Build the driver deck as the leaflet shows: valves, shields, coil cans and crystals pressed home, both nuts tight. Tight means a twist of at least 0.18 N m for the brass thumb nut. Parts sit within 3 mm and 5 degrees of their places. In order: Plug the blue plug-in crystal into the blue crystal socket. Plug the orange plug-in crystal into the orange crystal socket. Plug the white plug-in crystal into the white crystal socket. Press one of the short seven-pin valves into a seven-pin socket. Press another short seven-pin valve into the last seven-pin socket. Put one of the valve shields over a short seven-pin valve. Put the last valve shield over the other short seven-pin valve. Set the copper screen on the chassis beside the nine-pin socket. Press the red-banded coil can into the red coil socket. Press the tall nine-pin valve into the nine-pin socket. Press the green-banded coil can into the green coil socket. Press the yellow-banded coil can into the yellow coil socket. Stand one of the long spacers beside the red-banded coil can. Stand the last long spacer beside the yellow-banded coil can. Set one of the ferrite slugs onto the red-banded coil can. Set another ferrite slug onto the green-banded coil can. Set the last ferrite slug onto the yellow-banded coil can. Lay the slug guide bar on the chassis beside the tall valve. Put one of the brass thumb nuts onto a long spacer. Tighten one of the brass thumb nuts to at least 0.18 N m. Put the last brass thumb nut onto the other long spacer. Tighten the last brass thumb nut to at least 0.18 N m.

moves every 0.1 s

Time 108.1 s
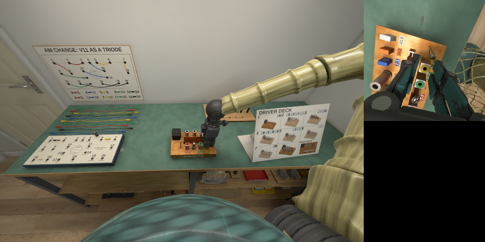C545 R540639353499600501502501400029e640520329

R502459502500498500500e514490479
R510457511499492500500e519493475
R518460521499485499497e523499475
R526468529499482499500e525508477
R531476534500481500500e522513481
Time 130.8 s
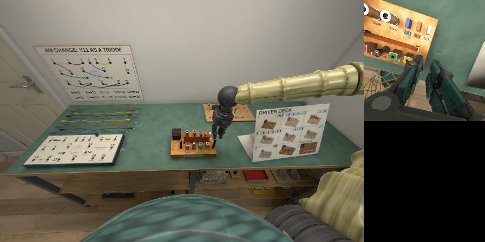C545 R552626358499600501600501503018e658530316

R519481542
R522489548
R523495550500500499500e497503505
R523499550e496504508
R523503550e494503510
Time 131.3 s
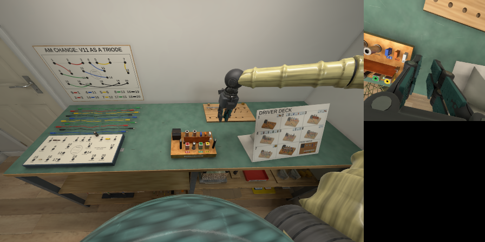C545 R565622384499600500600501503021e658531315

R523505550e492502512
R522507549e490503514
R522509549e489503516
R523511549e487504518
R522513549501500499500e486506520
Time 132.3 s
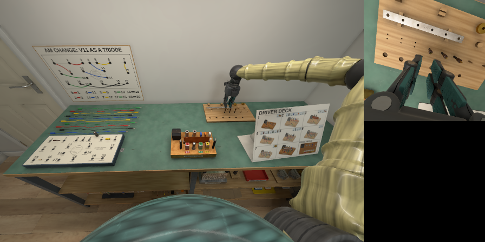C545 R587638433500600499600500503021e644539335

R505520512
R502511504
hold
hold
R499505499500501500500
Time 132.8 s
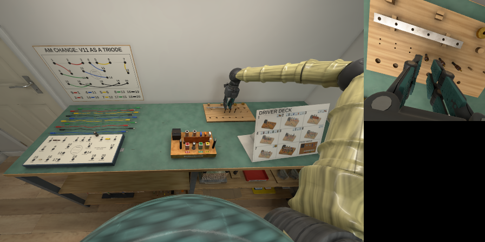C545 R589643436500600501600500502021e642541338

R500512498
R500517498
R500519498
R500517499
R499512499
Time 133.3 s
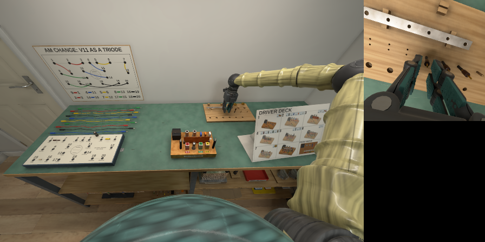C545 R589652436500600500600500502021e641544339

R499506500
hold
hold
R499499499501500500479
hold
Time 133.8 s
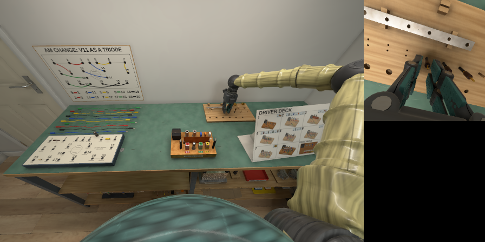C545 R589653436500600501600500502013e641544340

hold
hold
R500498500
R500490500
R498479498e504494495
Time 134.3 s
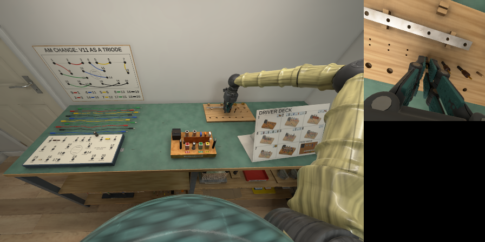C545 R589651435500600501600500502009e641544339

R490469490e507489490
R482464480
R475466472
R470470467
R467475464e504485489
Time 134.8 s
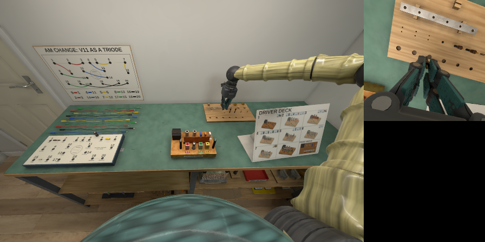C545 R577633422500600502600500502009e645535332

R466478463e504487490
R466481462e501488493
R465483461e499486494
R464485460e497487496
R464486460e496489498
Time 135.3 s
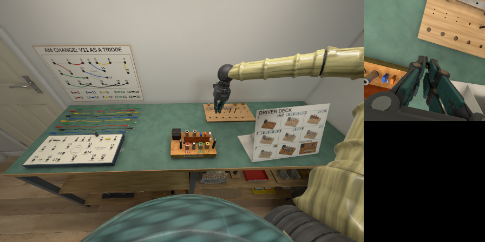C545 R561625404500600502600500502009e646527328

R464488460
R463489460
R463491459
R463492459e487487504
R463494459e485487506
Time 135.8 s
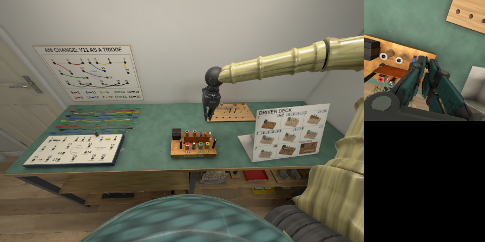C545 R539619380500600502600500502009e641519329

R463496459e481486508
R463497459e478485510
R463500459e475485511
R464504460e472486513
R466508463e470488515
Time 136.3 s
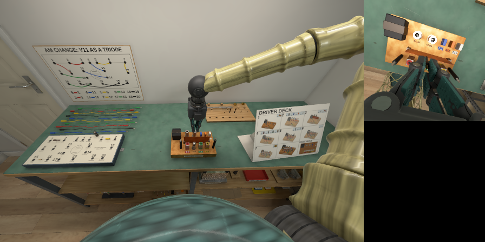C545 R520619358500600501600500502009e628511334

R472511470e472492515
R479514477e477497514
R487515485
R493514492
R497510496
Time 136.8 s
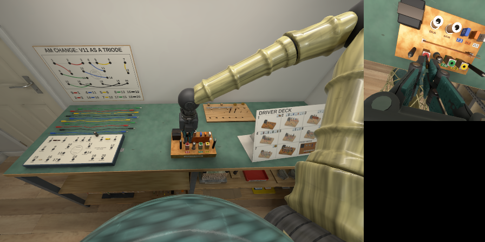C545 R512627349500600501600500502009e616509341

R498506498
hold
hold
hold
R502506499
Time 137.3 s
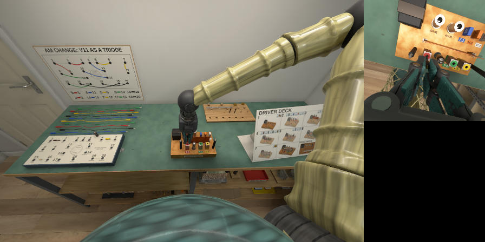C545 R512628348500600501600500502009e615509342

R503512498
R502512499
R500510500500499501500
R499509499
R500507499500500500500e499505503
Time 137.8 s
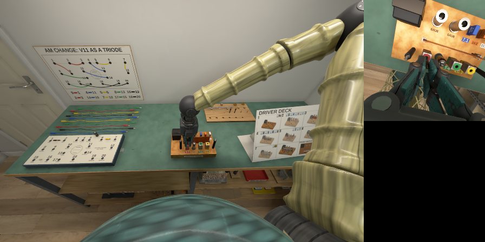C545 R512634348499600500600501503009e614512344

R500504500e500504502
Re501502501
hold
hold
R500504500
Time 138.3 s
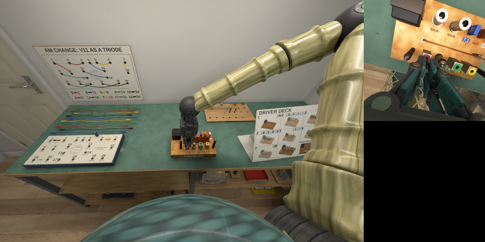C545 R512635348499600500600501502009e614513344

R500509500
R499512500
R499511499
hold
R500501500500500500510
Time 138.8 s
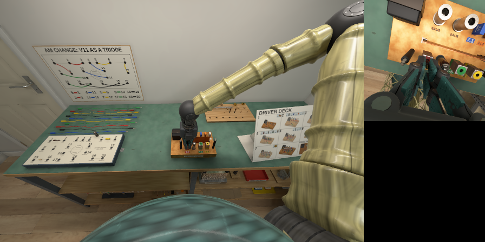C545 R512639348499600500600501503009e612514346

R500501500500500500509
hold
hold
R500497500
R500489500
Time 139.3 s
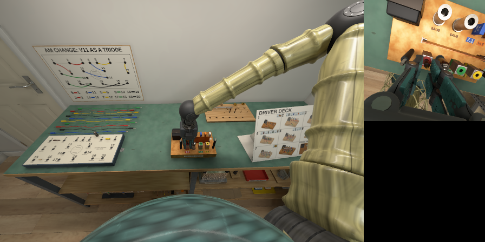C545 R512639348499600500600501502018e612514346

R501480501e510494491
R507473508e520494485
R517470517500500500503e528495479
R527474527e536501477
R534482534e536508479
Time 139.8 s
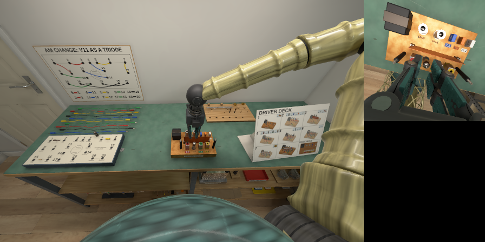C545 R521625357499600501600501503021e625512337

R537489538e535512481
R537493539e530513484
R538495539500500499500e525514486
R538498539e522514488
R538500539e519514490
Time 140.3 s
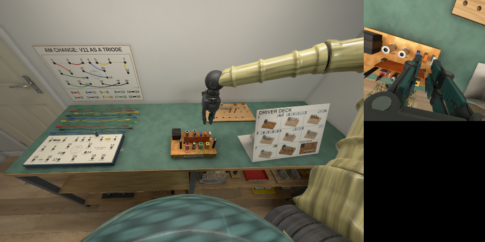C545 R540621376499600500600501502021e642520328

R538501539500500499500e516513492
R539503539e513513494
R539504540e511512496
R538505540e508511498
R538507539e506511500
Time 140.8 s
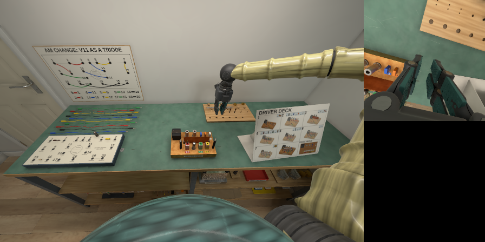C545 R564623400499600499600501502021e649527325

R538509539e504511502
R537510539e502511504
R537512539e499511506
R537513538e497510508
R536515538e496512510
